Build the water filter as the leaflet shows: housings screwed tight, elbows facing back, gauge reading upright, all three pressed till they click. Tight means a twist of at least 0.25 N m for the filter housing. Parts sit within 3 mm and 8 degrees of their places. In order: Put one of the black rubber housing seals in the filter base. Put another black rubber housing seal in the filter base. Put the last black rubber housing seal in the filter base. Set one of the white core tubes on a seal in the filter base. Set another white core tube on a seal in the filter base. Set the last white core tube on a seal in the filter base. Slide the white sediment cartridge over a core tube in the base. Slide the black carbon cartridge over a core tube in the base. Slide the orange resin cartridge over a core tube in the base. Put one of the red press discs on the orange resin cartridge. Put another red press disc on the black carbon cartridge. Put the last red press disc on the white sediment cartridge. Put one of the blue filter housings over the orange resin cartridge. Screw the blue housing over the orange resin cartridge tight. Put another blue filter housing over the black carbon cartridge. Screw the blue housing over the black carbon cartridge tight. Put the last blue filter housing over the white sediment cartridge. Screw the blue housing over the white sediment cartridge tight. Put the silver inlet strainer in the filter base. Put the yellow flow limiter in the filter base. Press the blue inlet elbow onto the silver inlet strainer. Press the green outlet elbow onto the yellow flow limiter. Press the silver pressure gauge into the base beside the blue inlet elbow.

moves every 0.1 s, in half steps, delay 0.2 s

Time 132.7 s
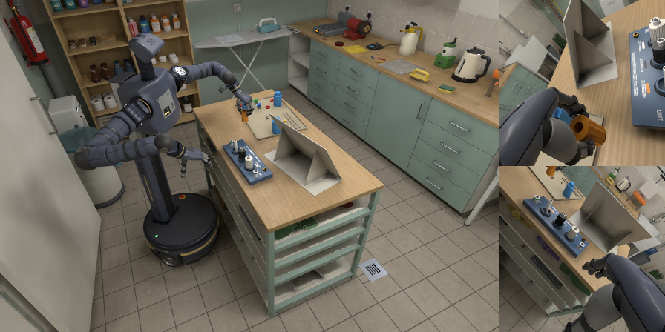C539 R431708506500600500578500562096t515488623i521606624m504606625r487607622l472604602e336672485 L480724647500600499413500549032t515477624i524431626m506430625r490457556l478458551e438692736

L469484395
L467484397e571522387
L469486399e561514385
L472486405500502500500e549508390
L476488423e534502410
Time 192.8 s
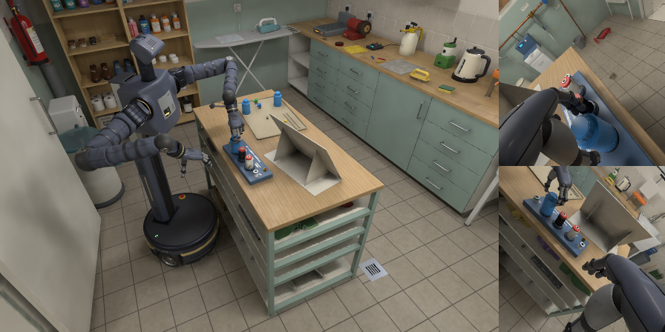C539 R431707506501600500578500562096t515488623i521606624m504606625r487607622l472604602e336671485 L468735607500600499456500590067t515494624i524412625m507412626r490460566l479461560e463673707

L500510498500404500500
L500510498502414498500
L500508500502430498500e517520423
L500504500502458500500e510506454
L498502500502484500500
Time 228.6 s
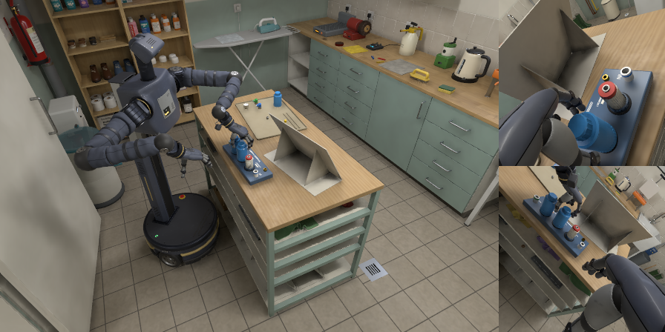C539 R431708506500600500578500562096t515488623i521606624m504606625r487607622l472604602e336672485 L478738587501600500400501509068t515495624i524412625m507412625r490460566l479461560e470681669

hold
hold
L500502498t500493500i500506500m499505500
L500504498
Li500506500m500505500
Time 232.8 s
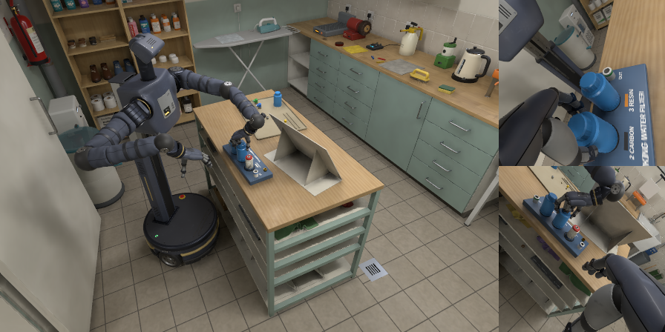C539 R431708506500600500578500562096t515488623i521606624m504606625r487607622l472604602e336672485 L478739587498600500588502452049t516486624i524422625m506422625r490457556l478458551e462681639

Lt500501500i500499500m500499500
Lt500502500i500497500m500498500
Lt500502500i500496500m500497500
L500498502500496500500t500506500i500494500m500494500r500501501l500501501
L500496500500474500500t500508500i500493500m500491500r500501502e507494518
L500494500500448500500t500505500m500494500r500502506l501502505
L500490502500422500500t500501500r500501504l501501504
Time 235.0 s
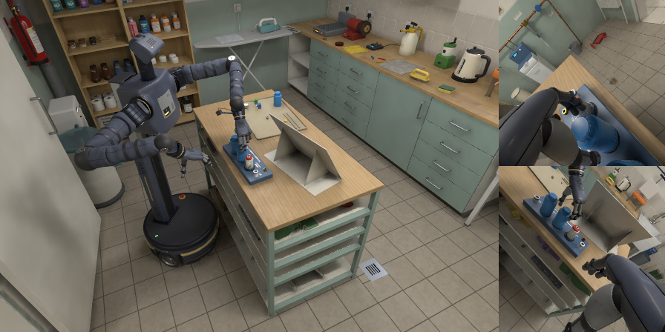C539 R430708506500600500578500562096t515488623i521606624m504606625r487607622l472604602e336672485 L477736587501600500465500594068t515495625i524412626m506412625r490460566l478461560e469667688

L502508500500402500500
L502508498500396498500
L500510496500400498500
L500510498502416498500e500518418
L498508500502438500500e499496436
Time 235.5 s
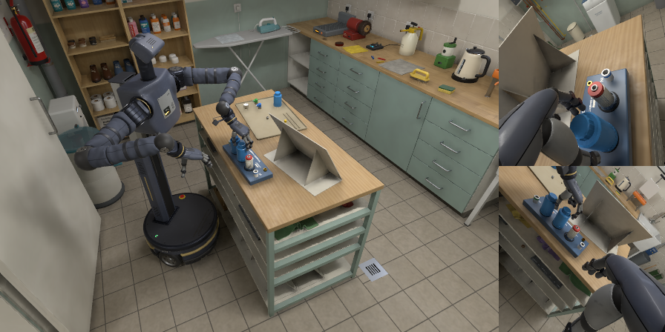C539 R430708506500600500578500562096t515488623i521606624m504606625r487607622l472604602e336672485 L478738587501600499406501535068t515495625i524412626m506412625r490460566l478461560e470679676

L498504502502466500500e498490462
L500500502
hold
hold
L500502500t500496500i500504500m500505500
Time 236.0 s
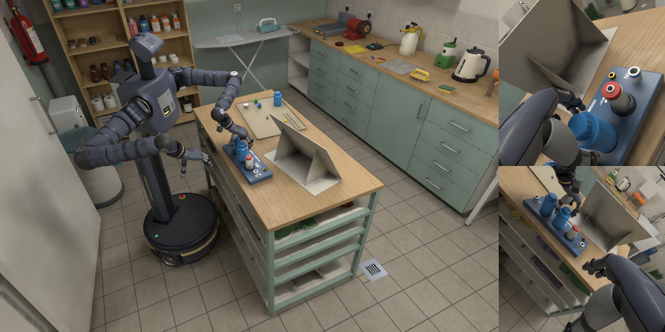C539 R430708506501600500578500562096t515488623i521606624m504606625r487607622l472604602e335671485 L477739587501600500400501506068t515495625i524412626m506412625r490460566l478461560e470679667

hold
Lt500496500i500505500m500505500
Lt500496500i500505500m500505500
Lt500496500i500505500m500505500
Lt500496500i500505500m500505500
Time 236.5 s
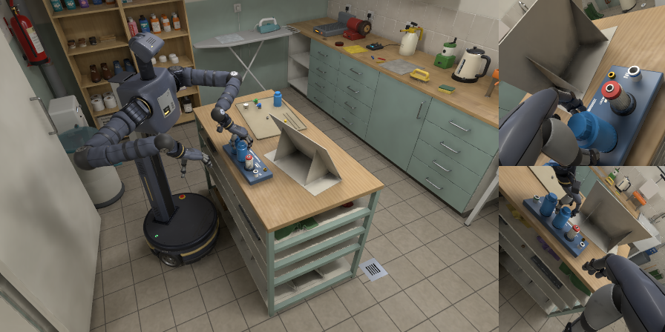C539 R430708506500600500578500562096t515488623i521606624m504606625r487607622l472604602e335671485 L478739587501600501400501506057t515490625i524418626m506418625r490460566l478461560e470679667

Lt500496500i499500500m501500500
Lt500494500i499503500m500503500
Lt501480497i499510499m500510498r500500498l501500498
L500500500500504500500t502468492i499517497m499517495r500500497
L500500500500526500500t503464490i499519496m499519494r500500497l501500497
L500500500500552500500t503463490i498521496m500521494r500500497
L500500500500578500500m500520494r500500497l500500498e501484568
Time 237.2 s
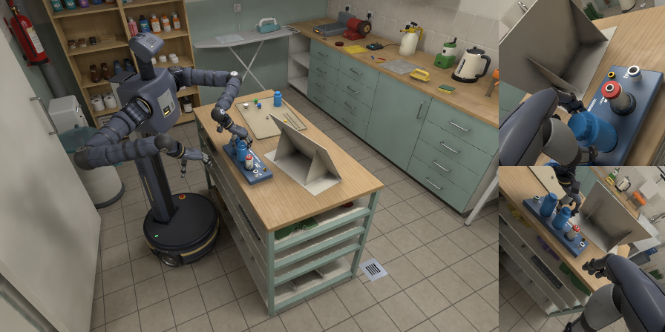C539 R431708506500600500578500562096t515488623i521606624m504606625r487607622l472604602e335671485 L478739587501600501400501510049t515485624i524421625m506421625r490460564l479461558e470679669

L500500500500596500500t503463489r500500497l500500498
L498500502498600502500r500500497l500500498e493482576
Re500500498 L498502502498598502500e493468556
L498502500498586500500i499521496r500499497l500499498
L498502502500572500500
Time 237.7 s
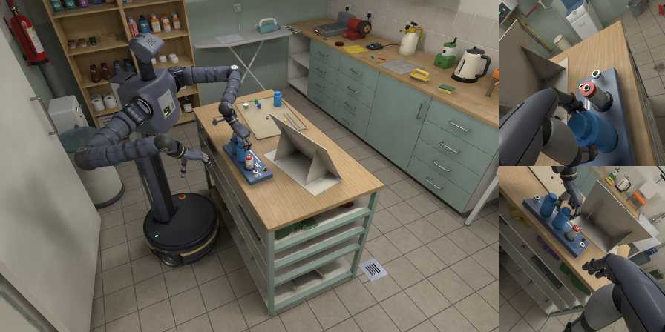C539 R431707506500600500578500562096t515488623i521606624m504606625r487607622l472604602e336672485 L478739587501600500437500578049t515485624i523421625m505422625r490460560l479461554e469673687

L498502502500564502500
L498502500500562502500r499499499l500499499
L498502500500564500500
L498500500500564500500e500556494
L498500502500568500500r500499499l500499499
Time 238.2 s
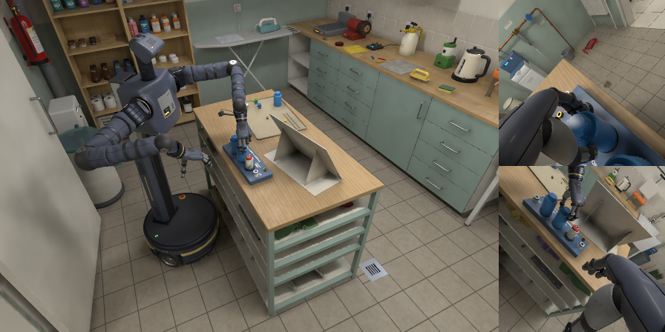C539 R431708506500600500578500562096t515488623i521606624m504606625r487607622l472604602e336672485 L478739587500600499497501600049t515485624i524421625m505422625r490459557l478459552e469673688

L498502502500582500500
L498502502500592500500
L498502502500600500500e504518414
L498502502500604500500
L498502502500604500500
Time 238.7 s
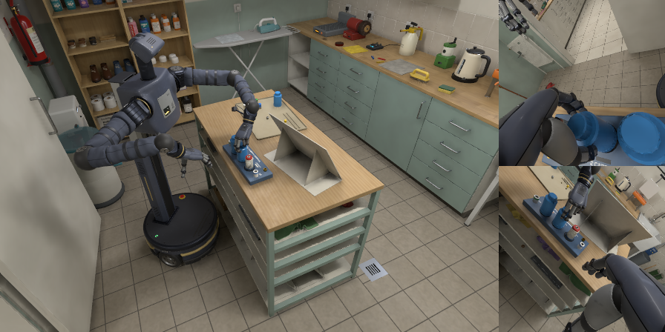C539 R431708506500600500578500562096t515488623i521606624m504606625r487607622l472604602e335672485 L478739587499600499565501576049t514485624i524421625m505422625r490458556l478458551e470684675

L498502502502604500500e485492385
L498502502502606498500
L500502502502602498500
L500502502502586498500
L500502502502564498500e480486449
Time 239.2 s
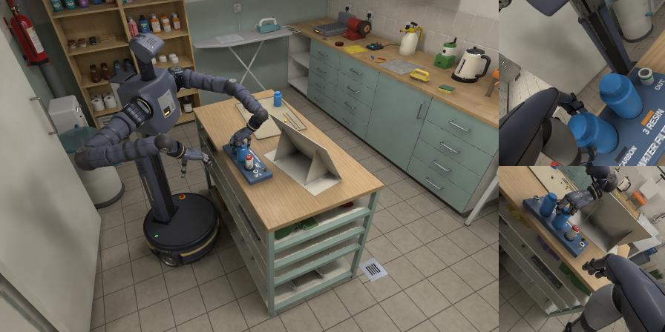C539 R431708506500600500578500562096t515488623i521606624m504606625r487607622l472604602e336672485 L477740587498600499599502489049t514486624i524422625m505423625r490458556l478458551e465683646

L500502502502536498500
hold
hold
Lt503463490i498518496m500516495r500499500
L500500502t501482497i499509499m500508498
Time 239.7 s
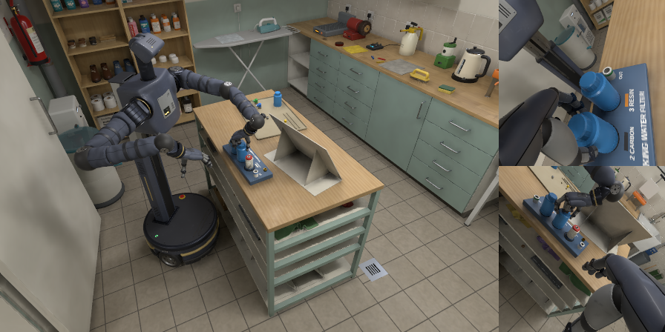C539 R431708506500600500578500562096t515488623i521606624m504606625r487607622l472604602e336672485 L477740587498600500588502452049t515487624i524423625m505423625r490458556l478458551e462681639

L502498502t500501500i500499500m500500501r500501500
Lt500501500i500498500m500498500r500501500
Lt500502500i500497500m500497500
L502500502t500503500i500497500m500497499
L502498502500496498500t500507500i500492500m500492500r500501502l500501502
L500496502500474500500m500492500r500501504l500501503
L500492500500446500500t500503500m501494500l501502506
L502488502500418500500r500501506l500501503e525502573
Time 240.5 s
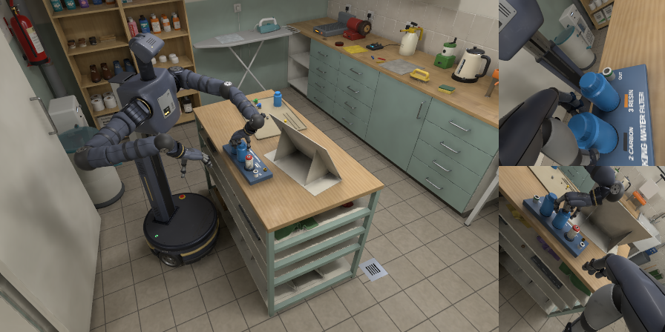C539 R431708506500600500578500562096t515488623i521606624m504606625r487607622l472604602e336672485 L478739587499600500589501455064t515494624i524415626m505416625r490459557l478459552e463682641

L502484502500400500500t500499500l500500503e530498597
L500488502500394500500r500500504l500500502
L498494502498392500500r500500502
L500498502498390500500r500500502e510500622
L500500502498392500500i499500500l501500501
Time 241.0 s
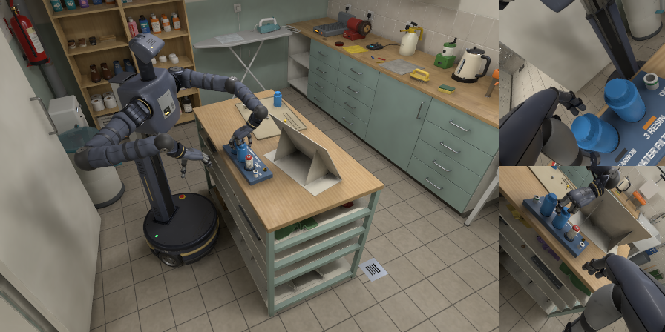C539 R431708506500600500578500562096t515488623i521606624m504606625r487607622l472604602e336672485 L478736587499600500594501535068t515495624i524412625m506412625r490460565l478460558e469683665

L498500500498400500500
L498500500498408500500e495460572
L500498500498418498500l500501501
L500498500500428498500
L498500500500434500500
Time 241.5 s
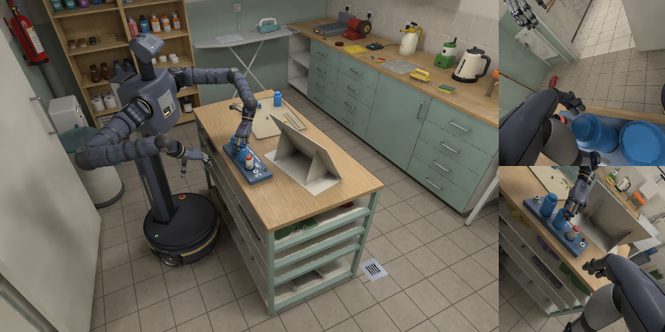C539 R431708506500600500578500562096t515488623i521606624m504606625r487607622l472604602e336672485 L478736588500600500527500596068t515495624i523412625m506412625r490460566l479460559e469675687

L498502500498436500500e498470504
L498502500498436500500e500510504
Re500500500 L498504500500432500500e500548502
L502506500500426500500e501564488
Re500506500 L502508500500414500500
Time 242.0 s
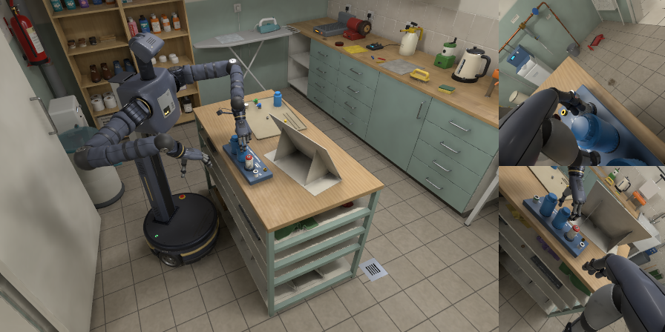C539 R430707506500600500578500562096t515488623i521606624m504606625r487607622l472604602e335671485 L477737587501600500467501594068t515495624i523412625m506412625r490460566l478461560e469673689

L502508498500404500500e506536448
L500506496500412498500
L498510500502428498500
L500504500502456498500
L500504500
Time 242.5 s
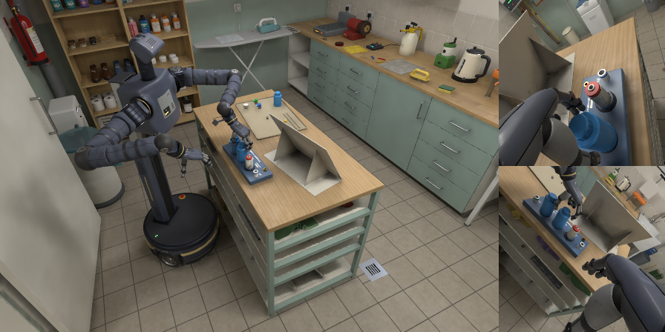C539 R430708506500600500578500562096t515488623i521606624m504606625r487607622l472604602e336672485 L477739587501600499410501544068t515495624i523412625m506412625r490460566l478461560e470683677

hold
L500500502
Lt500496500i500503500m500503500
L500500500t500494500i500505500m500505500
L498502500m500505500
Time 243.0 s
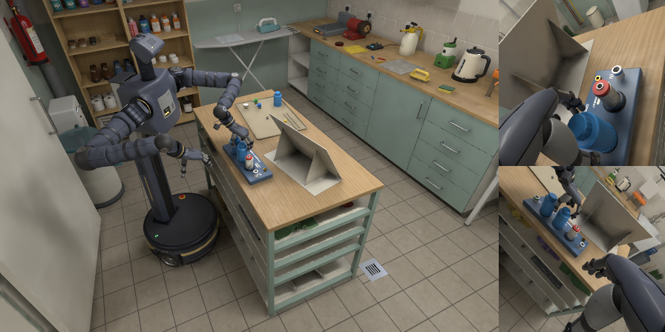C539 R431707506500600500578500562096t515488623i521606624m504606625r487607622l472604602e336672485 L478739587502600500405502532068t515495624i523412625m506412625r490460566l478461560e470684675

Lt500495500i500505500m500505500
L498502500t500496500i500505500m500505500
Lt500496500i500505500m500505500
Lt500496500i500499500m500499500
Lt500489499i500505499m500505499r500500499l500500499
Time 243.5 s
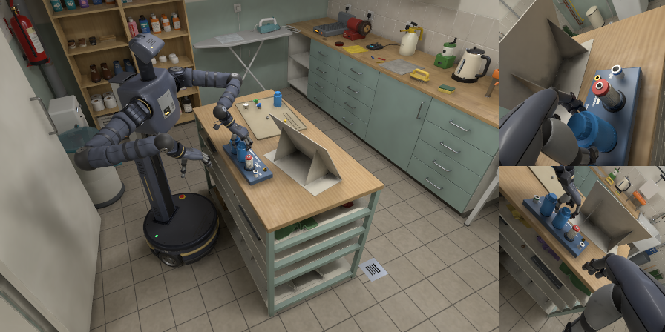C539 R431708506500600500578500562096t515488623i521606624m504606625r487607622l472604602e336672485 L477740587502600500405502532053t515487624i523419626m506419625r490460566l478461560e470684675

Lt501475495i499512498m500512497r500500497l501500497
Lt503464491i499520497m499519495
L500500500500502500500r500500497l501499497
L500500500500522500500t503464490i498521497m499520495r500500497
L500500502500546502500t503463489i498520496r500500497l500500498
L500500502500570502500m500519495r500500497l500500498e497484558
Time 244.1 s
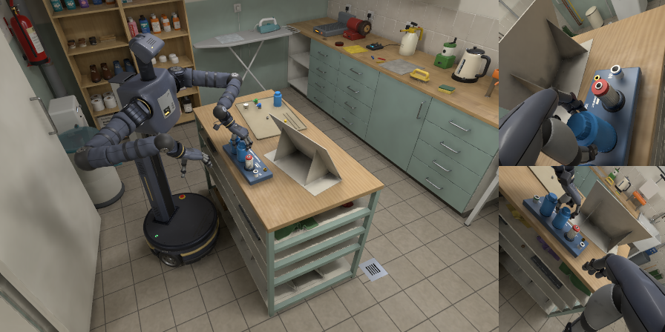C539 R431708506500600500578500562096t515488623i521606624m504606625r487607622l472604602e336672485 L477740587502600500408501539049t515485624i524421625m506421625r490460562l479460556e470684676

L500500502500588500500
L498500502498590500500r500499497l500499498
L498502502498584500500e497462530
L498502500500578500500
L500500500500572502500r499499498l500499498
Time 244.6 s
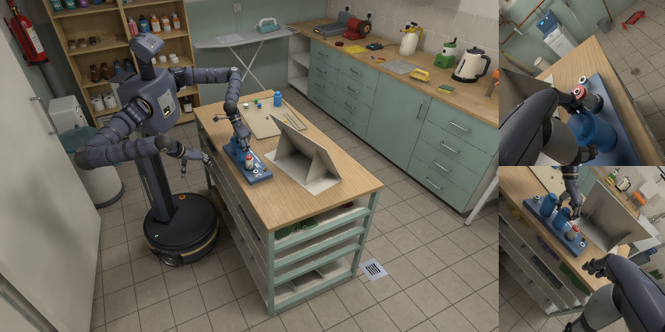C539 R431708506500600500578500562096t515488623i521606624m504606625r487607622l472604602e336672485 L477740587501600500458501591049t516485624i524421625m506420625r490459558l479459553e469678689

L500500500498568502500
L500500500498570500500
L500500500500574500500r500498499e499564476
L498500500500576500500
L498500500500584500500
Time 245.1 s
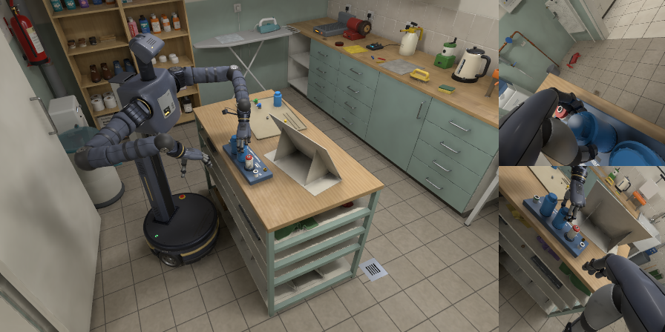C539 R431707506501600500578500562096t515488623i521606624m504606625r487607622l472604602e336672485 L478740587500600499523501597049t516485624i524421625m506421625r490458556l478458551e469682687

L498500500500592500500
L498500500500584500500
L498500500500566500500
L498500500500538500500
L498500500500514500500
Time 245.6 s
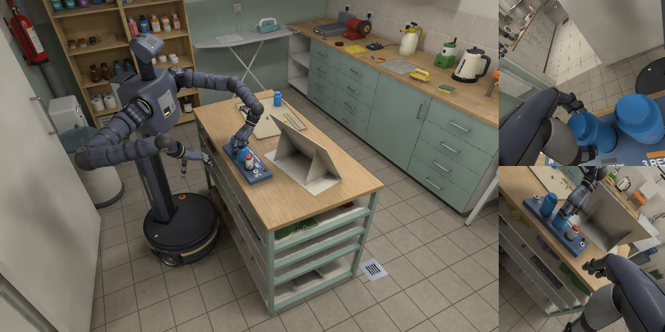C539 R431708506500600500578500562096t515488623i521606624m504606625r487607622l472604602e336672485 L478740587499600499582502557049t516485624i524422625m505421625r490457556l478458551e469689670

Lt500462489
hold
L496500500500504498500
L498500500500526498500
L498500500500548500500t499462489
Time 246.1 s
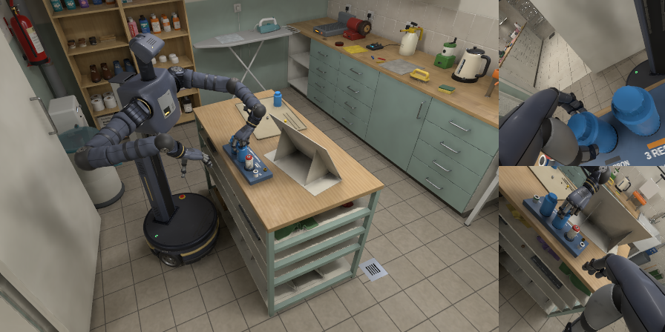C539 R431708506500600500578500562096t515488623i521606624m504606625r487607622l472604602e336672485 L478740587499600499586502552049t517485625i523422625m505422625r490457556l478458551e469689668

L498500500502540500500e496490454
Lt496462489m501517495
hold
Lt492462488
L496500504500504500500
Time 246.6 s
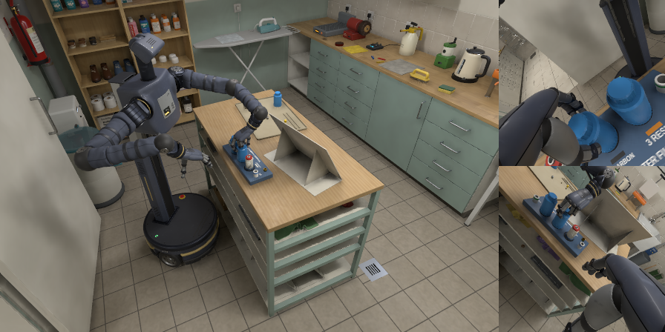C539 R431708506500600500578500562096t515488623i521606624m504606625r487607622l472604602e336672485 L478740587499600499595502531048t521486625i523421625m505423625r490457556l478458551e468687661

L496500504500516500500t491462488m502516495
L498500502500530500500
L496500502502526500500t490462488
hold
Lt487462488
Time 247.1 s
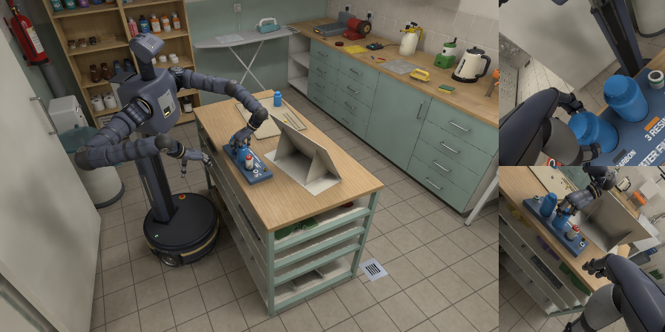C539 R431708506500600500578500562096t515488623i521606624m504606625r487607622l472604602e336672485 L478740587498600499598502519048t522486624i522421625m505423625r490457556l478458551e467687657

L498500504500506498500
Lt486462488i500519497
Lt490468492i500515498m501513497
L498498502502500500500t494488499i500506500m501505499
L498498502502496500500t500501500i500499500m500499500
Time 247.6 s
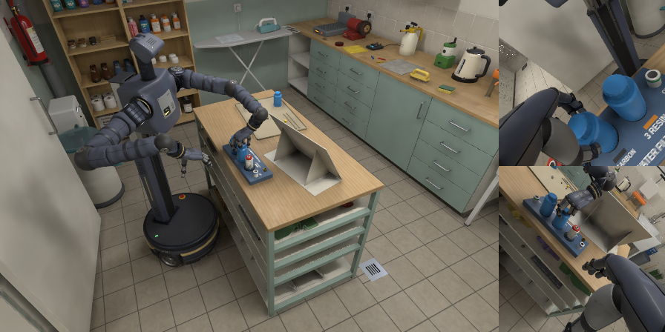C539 R431708506500600500578500562096t515488623i521606624m504606625r487607622l472604602e336672485 L478740587498600499598502519048t522486624i522421625m505423625r490457556l478458551e467687657

L498498504500498498500t500502500i500498500m500498500
L498498502500500498500t500502500i500497500m500497500
Lt500503500i500496500m500496500
Lt497509500i500491500m501491500r500501502l500501501
Lt495507500i501494500m501493500r500502506l501502505
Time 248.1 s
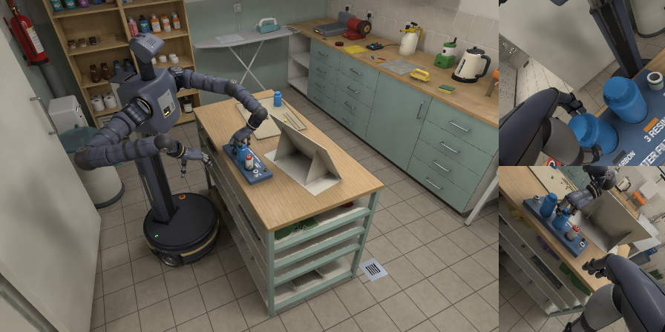C539 R430707506500600500578500562096t515488623i521606624m504606625r487607622l472604602e336672485 L477739587499600499598501521056t522490625i522418626m505419625r490457556l478458551e468687658

L502498502t495503500r500502504l500501504
L502478502r500503504l501501506
L502452504t498498500r500501505
L507434520500492500500l501501504e509464530
L514430541500482500500r500499503l500500502e513460557
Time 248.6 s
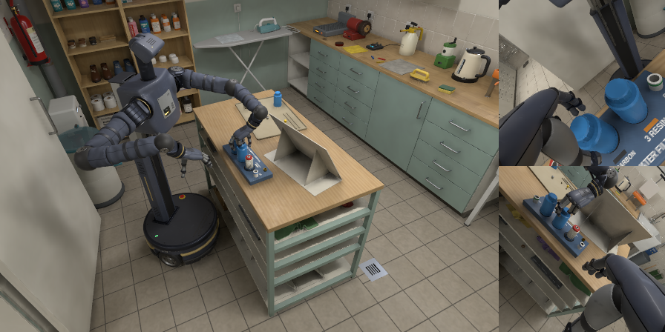C539 R431708506500600500578500562096t515488623i521606624m504606625r487607622l472604602e336672485 L478735587499600500598501521068t516495625i523412626m506412625r490461563l479461558e468685658

L523452569500468500500
L532480589500456500500r500500501
L537500600500450502500
L539504602500450502500e483502621
L537506602500450500500e475498617
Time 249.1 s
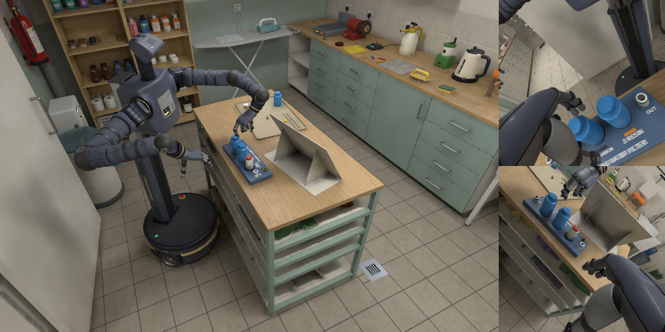C539 R431708506500600500578500562096t515488623i521606624m504606625r487607622l472604602e336672485 L484725606499600499586501551067t516495625i523412626m506412625r490460566l479461560e469681683

L537506600500450500500e467502610
L537506600500450500500e461502602
L537506602500450500500e456500594
L537506604500450500500e454496586
L539506602500450500500e451492578
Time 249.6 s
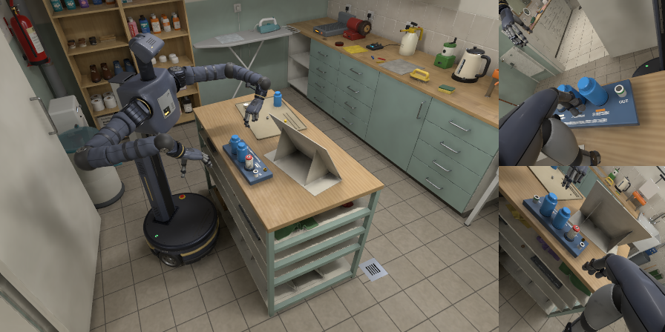C539 R431708506500600500578500562096t515488623i521606624m504606625r487607622l472604602e336672485 L495726634500600499553501585067t516495625i523412626m506412625r490460566l479461560e460681712

L537508602500450502500
L537506600502452500500
L537506602502452500500
L539506602500450500500
L537508602500450500500
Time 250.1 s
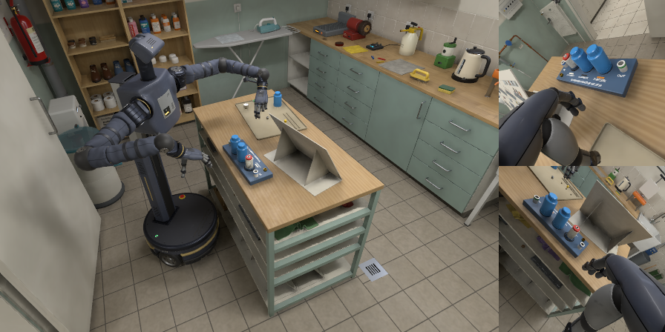C539 R430708506500600500578500562096t515488623i521606624m504606625r487607622l472604602e336672485 L505728661500600499509501600067t516495625i523412626m506412625r490460566l479461560e447680731

L537506600502450500500
L539506600502450500500e461486532
L537506600500450500500
L537506602500450500500
L537506602502450500500
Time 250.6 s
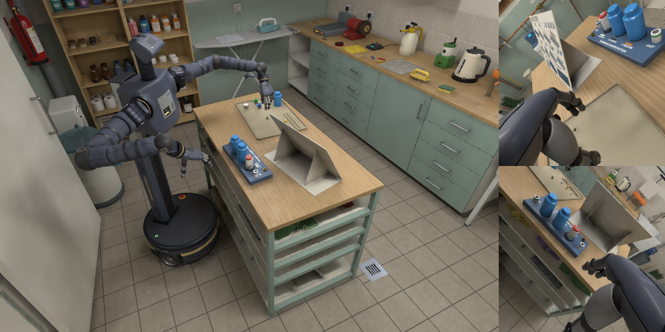C539 R431708506500600500578500562096t515488623i521606624m504606625r487607622l472604602e336672485 L515730689499600499463501593067t516495625i523412626m506412625r490460566l479461560e436678740

L539506602502450498500
L539506602502450498500
L537508600502452500500
L537506600500450500500
L537506602500450500500
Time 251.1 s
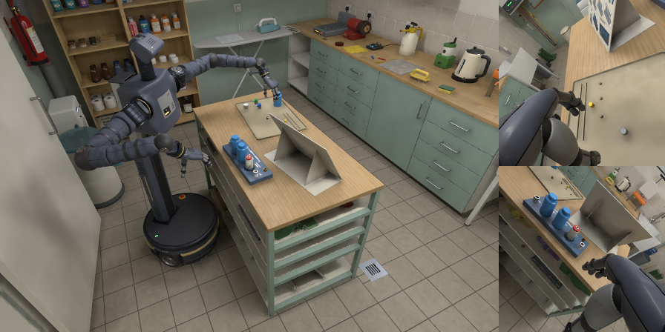C539 R430707506501600500578500562096t515488623i521606624m504606625r487607622l472604602e336672485 L526732717500600500425500566067t516495625i523412626m506412625r490460566l479461560e431678743

L539506602502450500500
L536506598502452500500e520494489
L536506592502454500500e523498481
L529502575502462498500e523500485
L520506553502472500500e519504483
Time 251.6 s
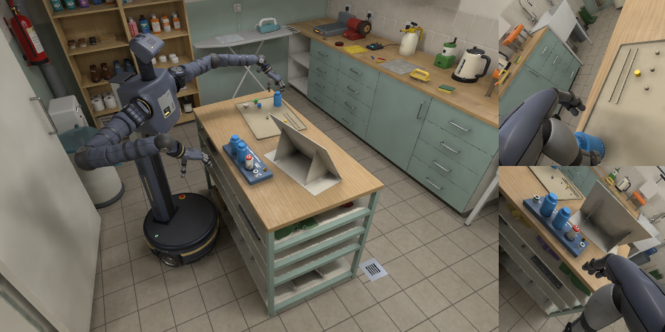C539 R431707506501600500578500562096t515488623i521606624m504606625r487607622l472604602e336672485 L536733744500600499403500525067t516495625i523412626m506412625r490460566l479461560e435678741

L511500530
L504502508502496500500
hold
L500500498
L500502500t499498500i500502500m501503500
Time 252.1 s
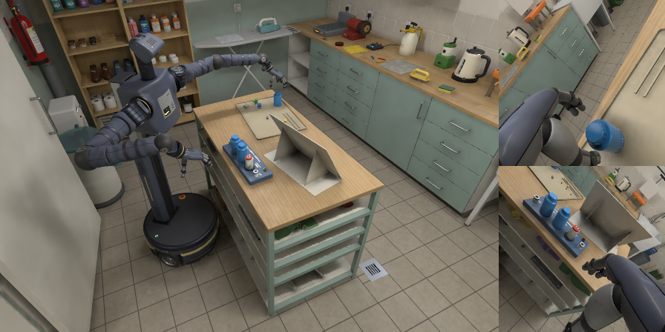C539 R431708506500600500578500562096t515488623i521606624m504606625r487607622l472604602e336672485 L538734752500600500401500513067t516495625i523412626m506412625r490460566l479461560e438678738

L500518500t499496500i500504500m501505500
L500536500i500504500m500505500
L500540500t500496500i500504500m500504500
L500534500t500497500i500504500
L500520500t500497500
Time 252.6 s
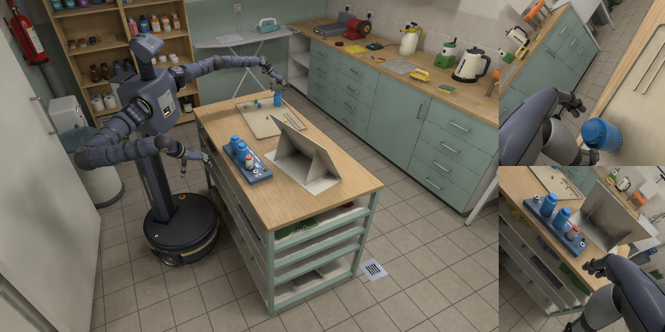C539 R431708506500600500578500562096t515488623i521606624m504606625r487607622l472604602e336672485 L538740752500600500401500513059t515491625i523416626m506418625r490460566l479461560e439680738

Lt500495500i500502500m500503500
L500500498t500499500m500501500
Lt500496500i500503500m500502500
L498500500t500498500m500504500
L498502502t500496500i500505500m500505500
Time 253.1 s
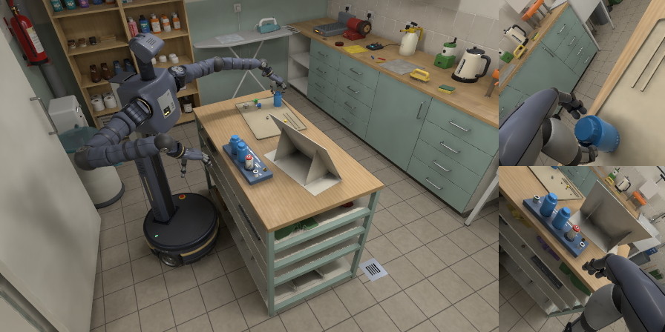C539 R430708506501600500578500562096t515488623i521606624m504606625r487607622l472604602e336672485 L538742751500600500401500513051t515486625i523420626m506420625r490460566l479461560e439681737

L498504502t500496500i500505500m500505500
Lt500496500i500505500m500505500
Lt500496500i500506500m500501500
Lt500495500i500506500
Lt500495500i500506500
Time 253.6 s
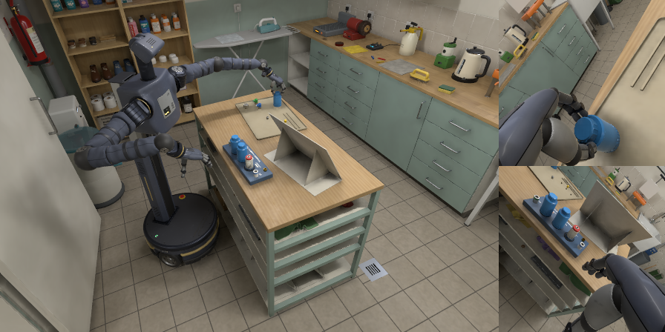C539 R431708506500600500578500562096t515488623i521606624m504606625r487607622l472604602e336672485 L538743752500600500401500513038t515481625i523428626m506427626r490460566l479461560e439682737

Lt500499500i500501500m500501500
Lt501490498i500506499m500506499r500500499l500500499
Lt502479494i499511497m499511497r500500497l501500497
L500498500t503471490i498516495m499513495
L498478500t503473491r500500497l501499497
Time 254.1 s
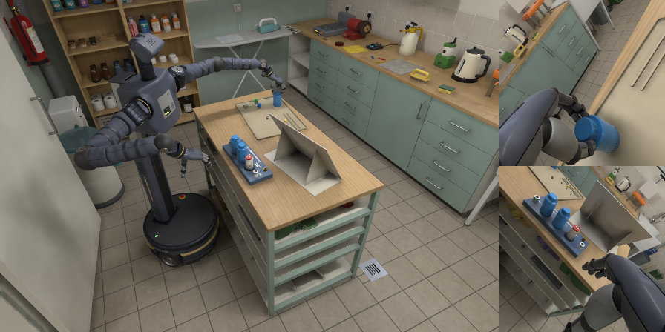C539 R431708506500600500578500562096t515488623i521606624m504606625r487607622l472604602e336672485 L538743752500600500401500513032t515477624i524430626m506430625r490460565l479461558e439682737

L498450500t502473492i498519495m500512496r500500497
L498420496l500500498
L497402486t503472491r500500497l500500498
L493398470
L486406451r500499497l500499498
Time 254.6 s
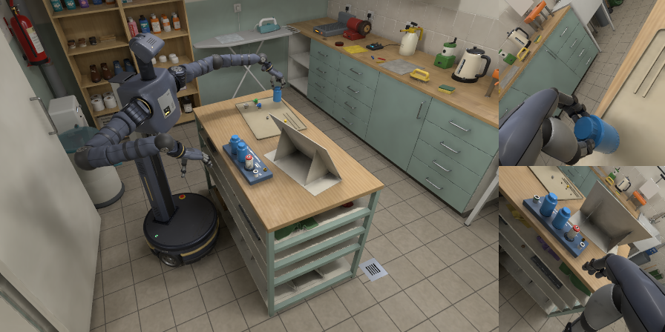C539 R431707506500600500578500562096t515488623i521606624m504606625r487607622l472604602e336672485 L538728751500600500401500513030t514476624i525431626m506431625r490460560l479460555e437677740

L481424429
L476446411
Re502500500 L474466401500502500500r499499499l500499498e479488513
L471478395
L471486393
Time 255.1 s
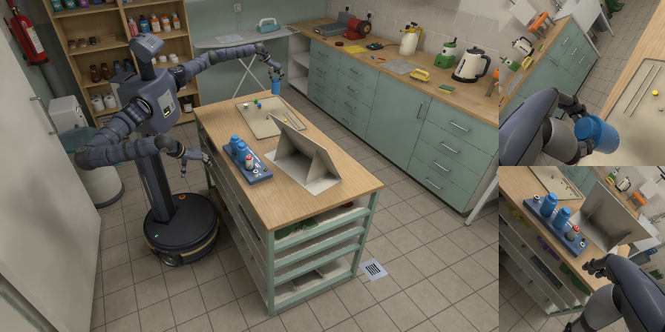C539 R431707506500600500578500562096t515488623i521606624m504606625r487607622l472604602e336672485 L532710731500600501401500513030t514476624i525431626m506431625r490459557l478459552e430672744

L469488393498502502500t504472491r500499499
L471488393
L471488393
L471488393
L471488393500502500500e523490483
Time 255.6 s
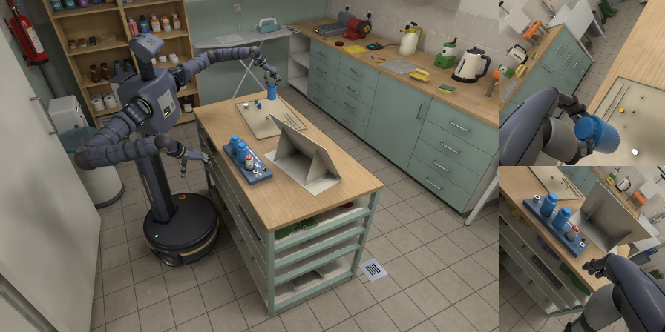C539 R431708506500600500578500562096t515488623i521606624m504606625r487607622l472604602e336672485 L524706702500600500401500514030t514476624i525431626m506431625r490458556l478458551e431672744

L471488395
L471486395
L471488393500502502500
L471488393
L471486393t505472491i496518494r500499500e548484456
